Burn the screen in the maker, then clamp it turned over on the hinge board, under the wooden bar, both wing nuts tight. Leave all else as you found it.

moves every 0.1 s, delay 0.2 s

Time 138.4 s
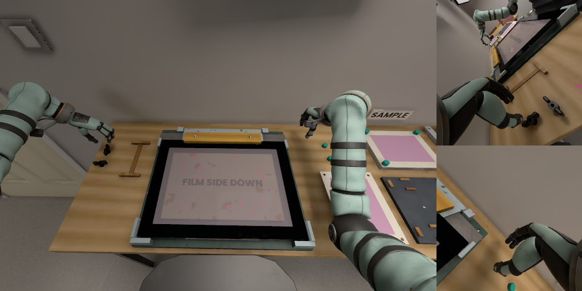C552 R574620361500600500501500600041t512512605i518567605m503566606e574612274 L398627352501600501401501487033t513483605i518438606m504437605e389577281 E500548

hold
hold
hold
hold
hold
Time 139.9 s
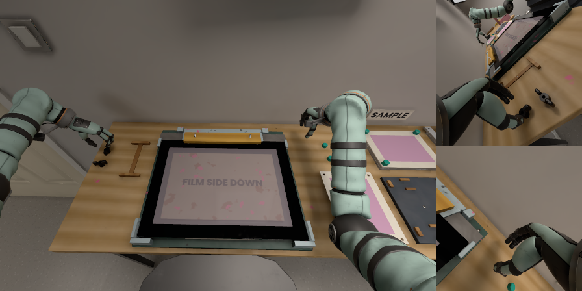C552 R574620361500600500501500600041t512512605i518567605m503566606e574612274 L396632352500600500401500488034t513484604i518438606m504437605e391578283 E500548

L501511498t500500501
L501507498m500501500
L501502498t500496499i500504499m500502500
Lt500497500i500502500
Li500502500m499500500
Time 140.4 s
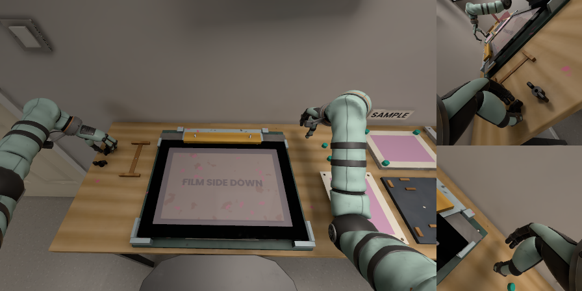C552 R574620361500600500501500600041t512512605i518567605m503566606e574612274 L396639352500600500401500487027t513480605i518442605m504440605e394581284 E500548

Lt500494498i500504499m500502499
Lt500497500i500504500m500505500
L501498499t500496500i500504500m500504500
Lt500499501i500503501m500504501
Lt500497500i500504500m500504500
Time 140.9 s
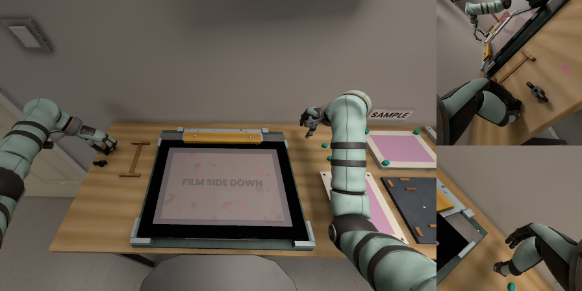C552 R574620361500600500501500600041t512512605i518567605m503566606e574612274 L396639352500600500401500487016t513474604i518447605m503444605e394581284 E500548

Lt500496500i500505500m500505500
Lt500499500i500506500m500505500
Lt500498499i500502499m500501499
Lt500492498i499504498m500501499
Lt501486495i499506497m500502498
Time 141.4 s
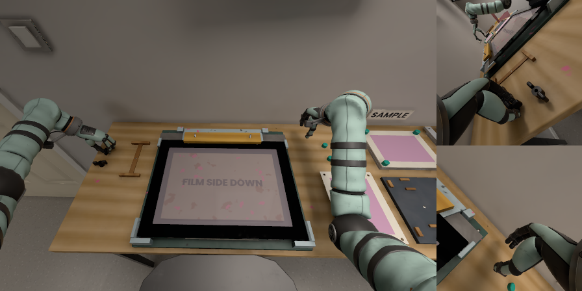C552 R574620361500600500501500600041t512512605i518567605m503566606e574612274 L396639352500600500401500487011t513474605i518452606m503449606e394581285 E500548

Lt501485495i499507497m500503498
Li500508497m500505498
Lt501488496m501506498
hold
hold
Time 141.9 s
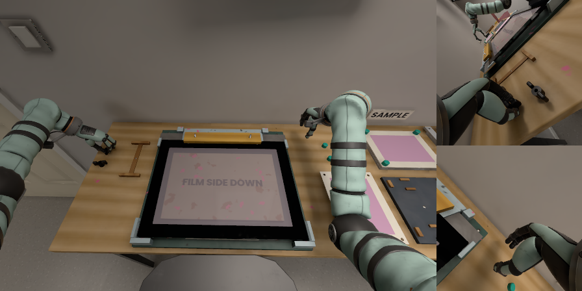C552 R574620361500600500501500600041t512512605i518567605m503566606e574612274 L396639352500600500401500487008t513471604i518452605m503448605e394581285 E500548

L505478499
L512459499
L523463499
L535474500
L544482502
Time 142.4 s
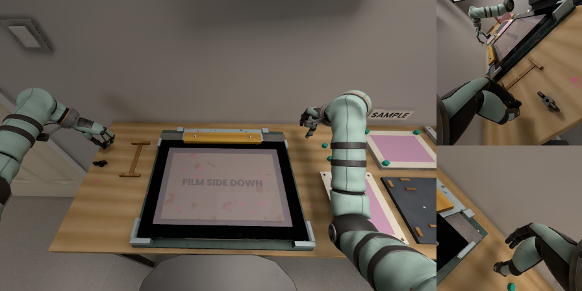C552 R574620360500600500501500600041t512512605i518567605m503566606e574612274 L400629352499600500401499487008t513471604i518452605m504448605e391579282 E500548

L549486503
L550488502
L550489501
L549489501
L548488502
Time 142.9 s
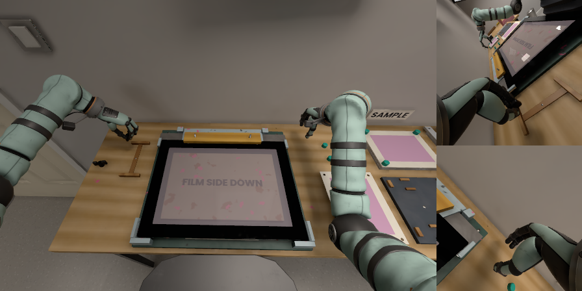C552 R574620361500600500501500600041t512512605i518567605m503566606e574612274 L425621354499600500401499487008t513471604i518452605m504448605e391580282 E500548

L547490502500497499500
L544493502500493499500
L540495501500489499500
L536498501501484500500
L535498501501482500500
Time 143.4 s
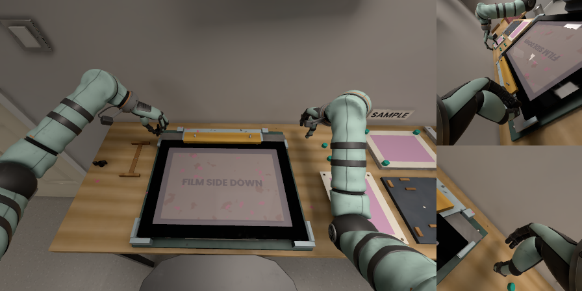C552 R574620361500600500501500600041t512512605i518567605m503566606e574612274 L450617356500600499402500480008t513471604i518452605m504448605e398582287 E500548

L535499501500482499500
L535499501500482499500
L535499501501482500500t502488496e518507506
L535499501501482500500
L534499500500482499500
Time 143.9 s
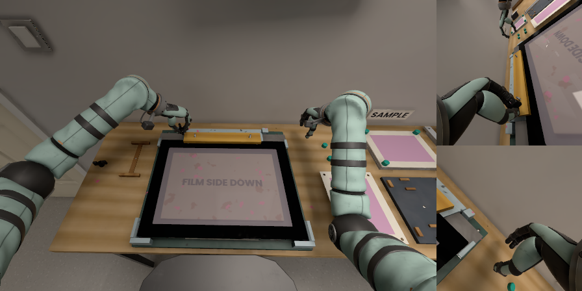C552 R574620361500600500501500600041t512512605i518567605m503566606e574612274 L470617357500600500415500448008t513471604i518452605m504448605e404584290 E500548

L534499500500482499500
L535499501500482500500
L535499501500482500500
L534499501501482500500
L534499501501482500500
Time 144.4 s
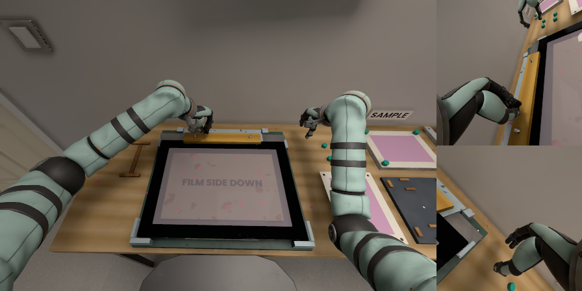C552 R574620361500600500501500600041t512512605i518567605m503566606e574612274 L489618358500600499437500422008t513471604i518452605m504448605e416587295 E500548

L535499500500482500500
L534499500500482500500
L534499501501482500500
L534499501501482500500
L534499500500483500500
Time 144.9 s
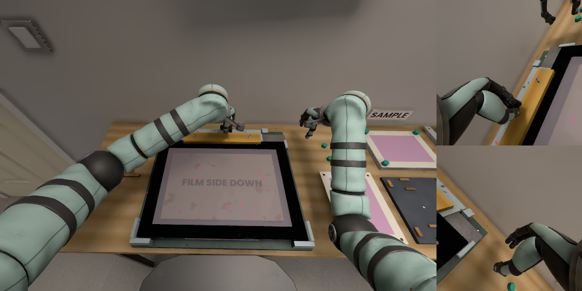C552 R574620361500600500501500600041t512512605i518567605m503566606e574612274 L509618360500600500468500405008t513471604i518452605m504448605e436587299 E500548

L531501500500484500500
L528503501501487500500
L521506500501492499500e526488500
L513508499e513488502
L505505500e506491503
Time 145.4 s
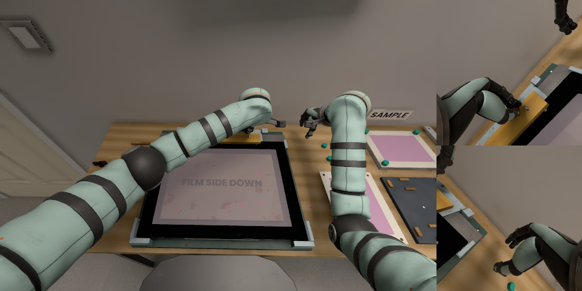C552 R574620361500600500501500600041t512512605i518567605m503566606e573612274 L526620361500600500496500400008t513471604i518452605m504448605e460583298 E500548

L500501500e502493503
Le500495503
hold
hold
hold
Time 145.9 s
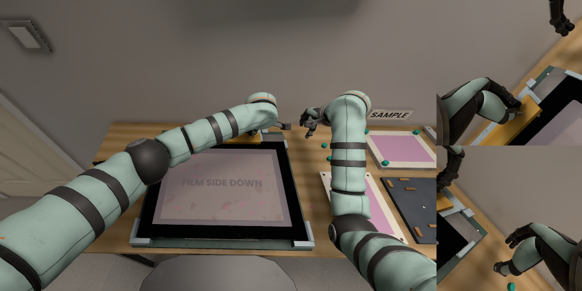C552 R574620361500600500501500600041t512512605i518567605m503566606e573612274 L529622361500600500497500400008t513471604i518452605m504448605e463579299 E500548

hold
L498498498
L497498498
Lm500507497
L498499499
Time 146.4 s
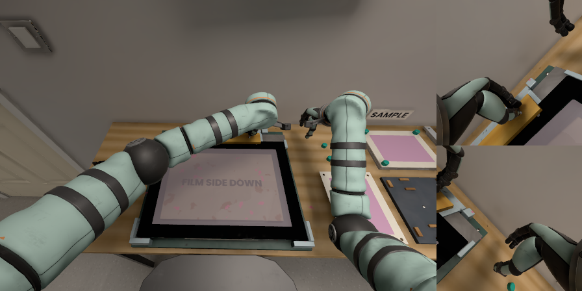C552 R574620361500600500501500600041t512512605i518567605m503566606e573612274 L529622361500600500497500400008t513471604i518452605m504448605e462579300 E500548

hold
hold
hold
hold
hold
hold
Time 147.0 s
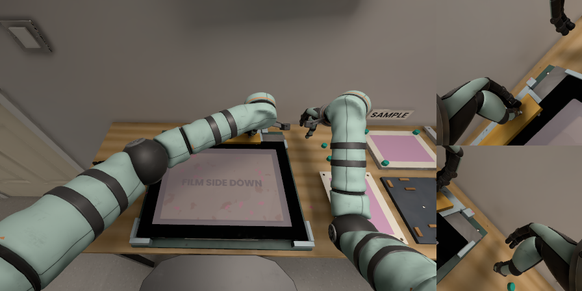C552 R574620361500600500501500600041t512512605i518567605m503566606e573612274 L528623361500600500497500400008t514471604i518452605m504449605e462579300 E500548

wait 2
L499499499
L500500499
L500501499
L499501499
L498501498
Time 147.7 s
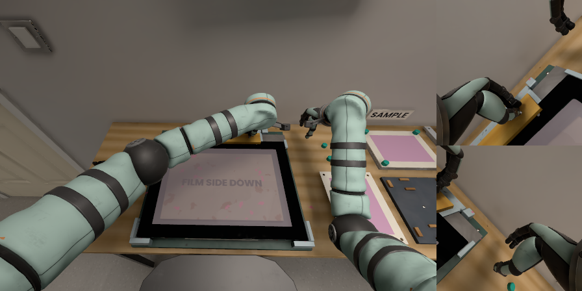C552 R574620361500600500501500600041t512512605i518567605m503566606e573612274 L529623361500600500497500400008t514471604i518452605m504449605e462579300 E500548

L499501498
L499501499
L499501499
L499502498
L499502498
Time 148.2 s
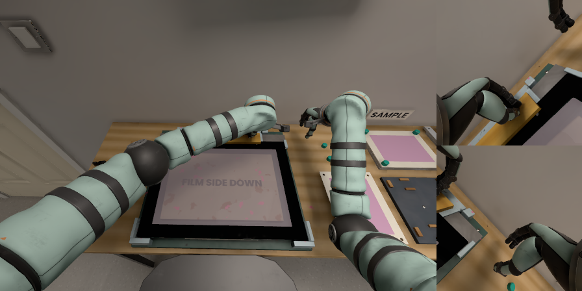C552 R574620361500600500501500600041t512512605i518567605m503566606e573612274 L529625361500600500497500400008t514471604i518452605m504449605e463579299 E500548

L499502499
L499501499
hold
hold
hold
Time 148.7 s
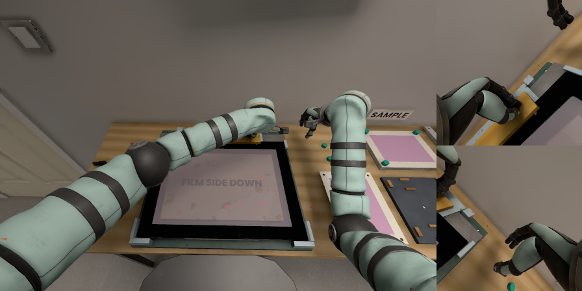C552 R574620361500600500501500600041t512512605i518567605m503566606e573612274 L529626361500600500497500400008t514471604i518453605m504449605e463580299 E500548

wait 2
Lt500492498i499505499m500504499
L499499498t500498500i500501500m500501500
Lt500501500i500499500m500499500
Lt500501500i500499500m500499500
Lt500502499i500498499m500498499
Lt500503500i500498500m500498500
Lt500504500i500496500m500496500
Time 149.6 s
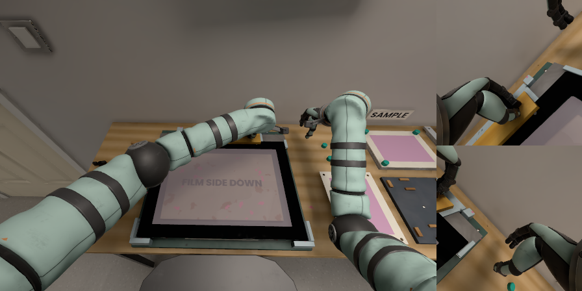C552 R574620361500600500501500600041t512512605i518567605m503566606e573612274 L529626361500600500497500400011t513473604i518451605m503447605e463580299 E500548

Li500496500
Li500495500m500499500
Lt500502500
L496493499
L488478498e486495507
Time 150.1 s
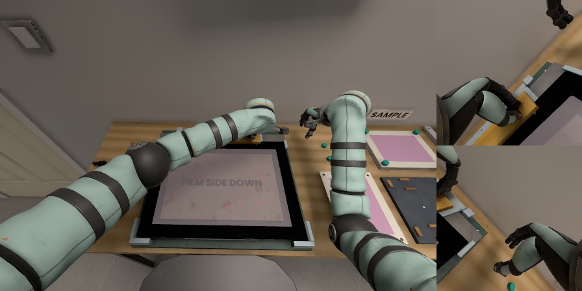C552 R574620361500600500501500600041t512512605i518567605m503566606e573612274 L529627361500600500497500400019t513476604i518446605m503443605e463580299 E500548

L477470496500499500500i499499500e475497509
L462480495500497500500e465506506
L451492494500495500500e458513501
L448497494499495500500e456514498
L448499494499495501500e458512495
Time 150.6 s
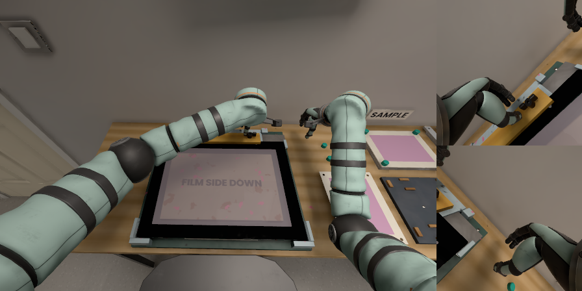C552 R574620361500600500501500600041t512512605i518567605m503566606e573612274 L519618360500600501499501400022t513478604i518443605m503444605e452581301 E500548

L447499494500495501500e458510493
L447498494500495500500
L448498493499494500500
L448499493499495501500t500501500m500499500
L448501492500497501500
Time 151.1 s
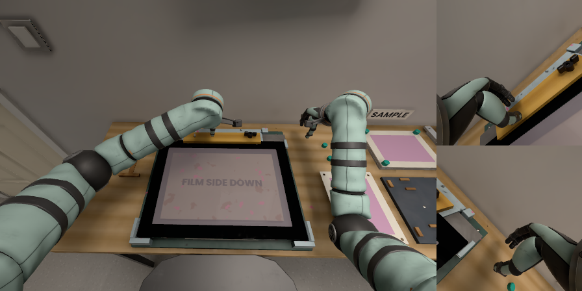C552 R574620360500600500501500600041t512512605i518567605m503566606e574612274 L491617357501600501508501400022t513478604i517443605m503444605e427587298 E500548

L449502490t500502500i500499500m500498500
L449502489e457496479
L450503488t500502500i500498500m500498500
L450503489
L450503489t500502500i500498500m500498500
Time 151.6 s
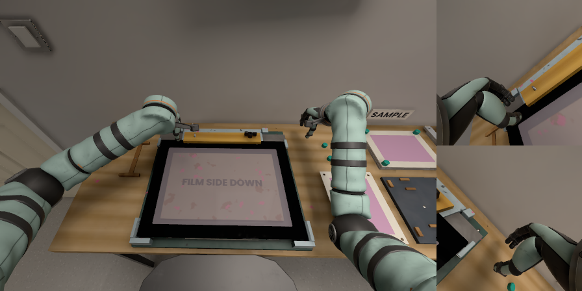C552 R574620361500600500501500600041t512512605i518567605m503566606e574612274 L463618352500600501513501401024t513479604i517443605m503442605e404588287 E500548

L450502489m500499500
L450502489t500502500i500498500m500499500
L450502489m500499500
L451503489t500502500i500498500m500498500
L451503489
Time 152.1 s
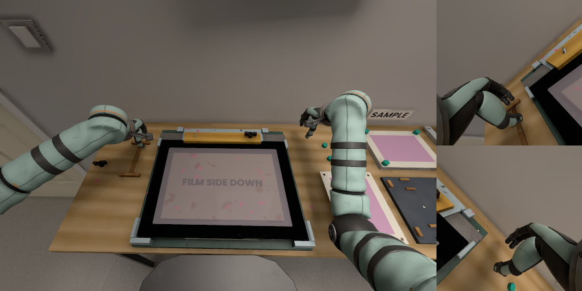C552 R574620361500600500501500600041t512512605i518567605m503566606e574612274 L435621346500600500513500401029t513481604i517440605m503440605e384583271 E500548

L451502489t500502500m500498500
L451502489i500499500
L454505489
L465513492
L478517495
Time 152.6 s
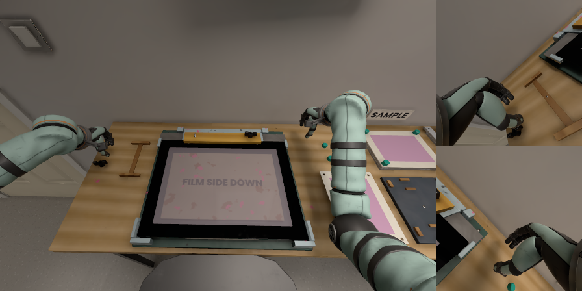C552 R574620361500600500501500600041t512512605i518567605m503566606e574612274 L407623341500600500513500401033t513483604i517438605m503438605e371573254 E500548

L490510497
L498502499
hold
hold
hold
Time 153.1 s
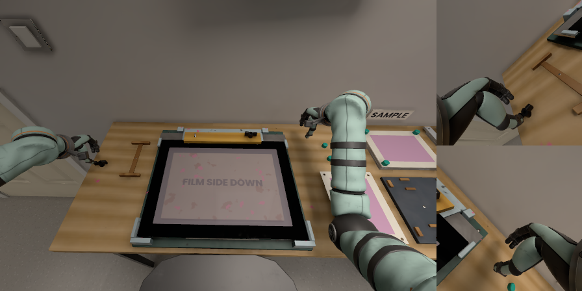C552 R574620361500600500501500600041t512512605i518567605m503566606e574612274 L396629338500600500513500401034t513484604i518438605m503437605e369572248 E500548

hold
hold
hold
L502499499
hold
L502498499
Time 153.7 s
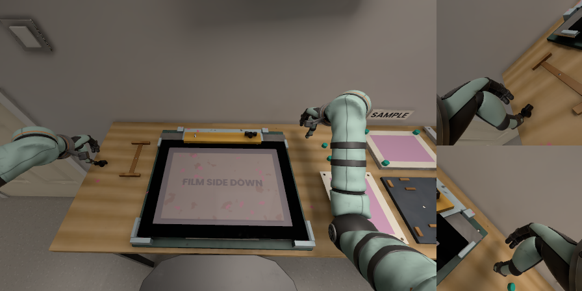C552 R574620361500600500501500600041t512512605i518567605m503566606e574612274 L396629339500600500513500401034t513484604i518438605m503437605e369572248 E500548

hold
hold
L501508499500501500500t500498500i500502500m500502500
L500517499500502500500t500496500i500503500
L500519499t500499500i500502500m500502500
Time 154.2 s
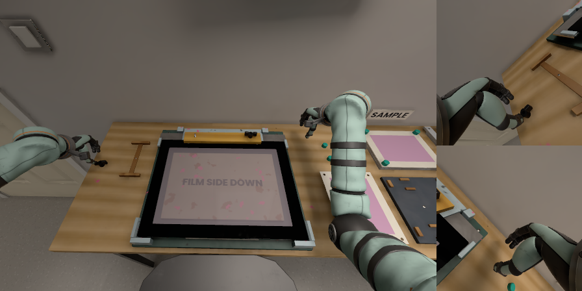C552 R574620361500600500501500600041t512512605i518567605m503566606e574612274 L396629339500600500513500401034t513484604i518438605m503437605e369572248 E500548

L501516499t500499500i500501500
L501511499t500495499i500504499m500502499
L501507499t500496500i500504500m500504500
Lm500504500
Li500501500m500501500
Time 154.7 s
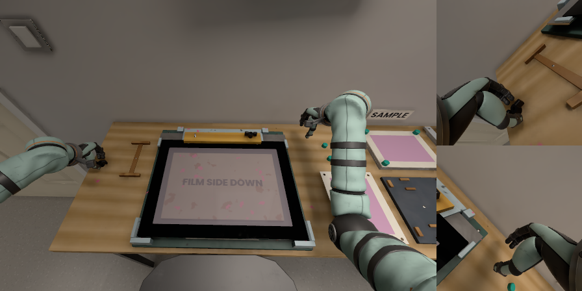C552 R574620361500600500501500600041t512512605i518567605m503566606e574612274 L396638338500600500512500401028t513481604i517441605m503440605e371578248 E500548

Lt500493499i500505499m500502499
Lt500498500i500504500m500505500
Lt500497501m500504501
Lt500499501i500503501m500504501
Lt500497500i500504500m500505500
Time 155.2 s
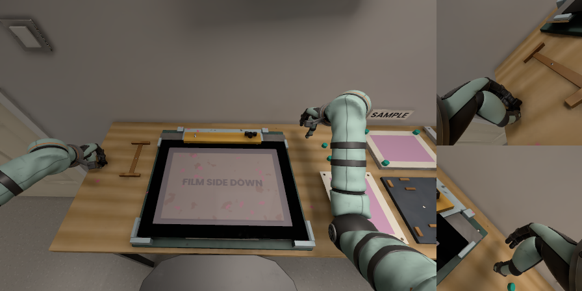C552 R574620361500600500501500600041t512512605i518567605m503566606e574612274 L396639339500600500512500401016t513474604i517447605m503444605e372578248 E500548

Lt500495500i500505500m500506500
Lt500499500i500506500m500504500
Lt500495499i500503499m500501499
Lt501489497i500505498m500502498
Lt501484494i500506496m501503497
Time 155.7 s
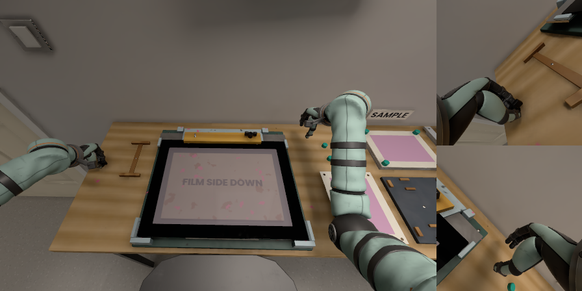C552 R574620361500600500501500600041t512512605i518567605m503566606e574612274 L396639339500600500512500401012t513474605i518451606m503450606e371578248 E500548

Lm501504498
Lt501488496i499507497m501506498
Lt501492498i499506499
hold
Lm500506498
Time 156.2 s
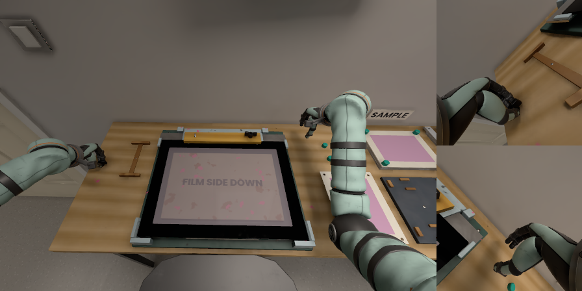C552 R574620361500600500501500600041t512512605i518567605m503566606e574612274 L396639339500600500512500401009t513471604i518451605m504448606e372578248 E500548

L501496499t500490497m500505498
L504479500
L510463502500501500500
L522466505500506500500
R499499499 L532477508500511500500
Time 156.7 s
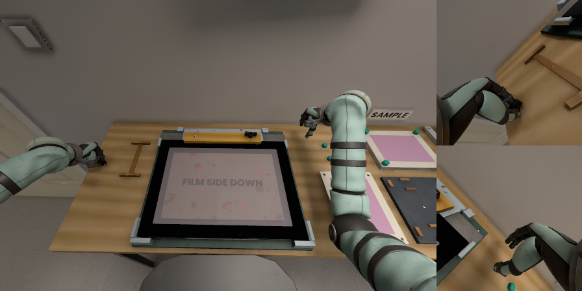C552 R574620361500600500501500600041t512512605i518567605m503566606e574612274 L397636339500600500512500401010t513473604i518452605m504450606e371576248 E500548

R489498499 L540486510500514500500
R478497498500501500500e495501501 L545491511500516500500
R473497498500502500500e499500501 L547493511500517500500
R473498498e500498502 L547493511500517500500t501488497i500506498
R474498498500501501500e499498503 L547493511500517499500t501487496i500507497m500505498
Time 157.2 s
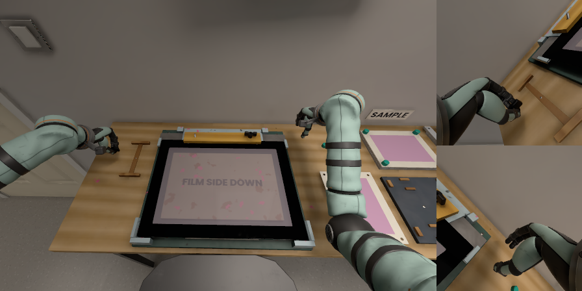C552 R569619361500600500502500600041t512512605i518567605m503566606e572612274 L415625344500600500491500400010t513473604i518452605m504450606e373575258 E500548

R474498498500501501500e495499503 L547493511500517499500t501486496i499508497m500506498
R473497498500501500500e494498504 L547493512500516500500t501486495m500506497
R473497498500502500500e497496506 L546493512501516500500t501488496i499506498
R474498498e499496506 L546493511501517499500t501487495i499507497
R473498498500501501500e498496507 L547493511500517499500t501486495i499508497
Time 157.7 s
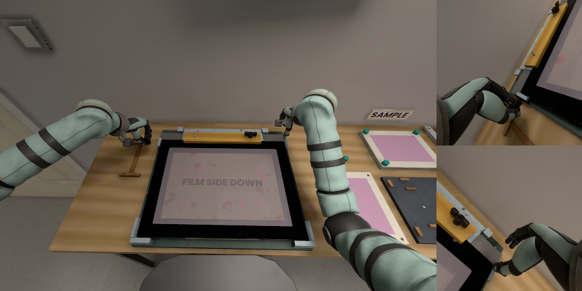C552 R554619360501600500504500600041t512512605i518567605m503566606e571612275 L441622351499600499459499409009t513472604i518452605m503450606e384580273 E500548

R473497498500501501500e493496507 L546493511500516500500
R474497498500501501500e492496507 L545494511500516500500i500508497
R473497498500501500500e494494509 L542496510501514500500
R474498498500501500500e497493510 L537499508501511499500
R478500498e499493508 L525504505500507499500
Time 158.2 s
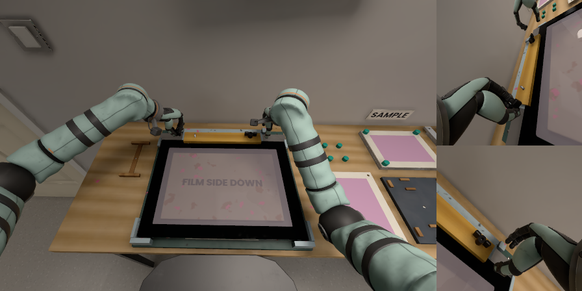C552 R538618359500600500507500600041t512512605i518567605m503566606e568610278 L466619358500600499433499426009t513472604i517452605m503450605e400581289 E500548

R482503498e498496505 L515507503
R489502498 L507505501501500500500
hold
hold
R500498499
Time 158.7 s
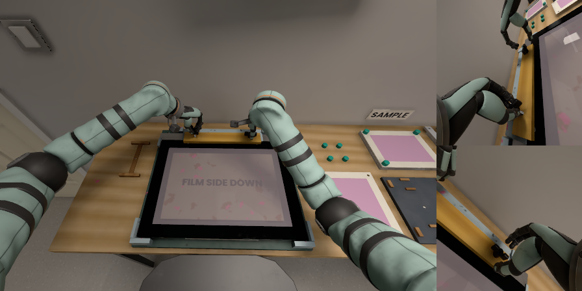C552 R527620359501600500508500600041t512512605i518567605m503566606e566607282 L478622361500600500425500434008t513472604i518452605m503450605e410583294 E500548

hold
hold
hold
hold
hold
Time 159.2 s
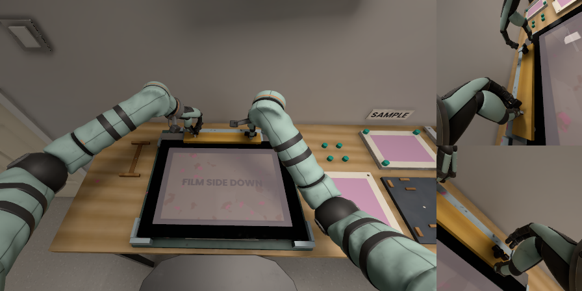C552 R527620359500600500508500600041t512512605i518567605m503566606e566607282 L478622361500600500425500434008t513472604i518452605m503450605e410583294 E500548

hold
hold
hold
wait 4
R501499499 L500499498
R501501499 L500501498
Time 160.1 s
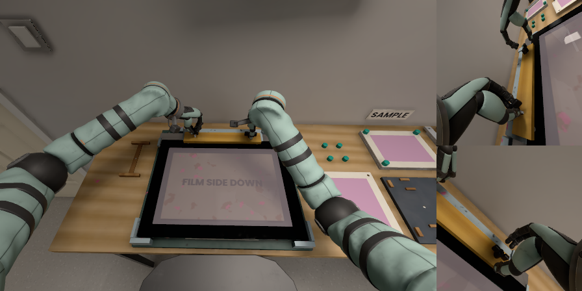C552 R527620359500600500508500600041t512512605i518567605m503566606e566607282 L478622361500600500425500434008t513472604i518452605m503450605e410583294 E500548

R500503499 L500502498
R500503499 L501501498
R501503499 L501501498
R501503499 L500501499
R500503499 L500501499
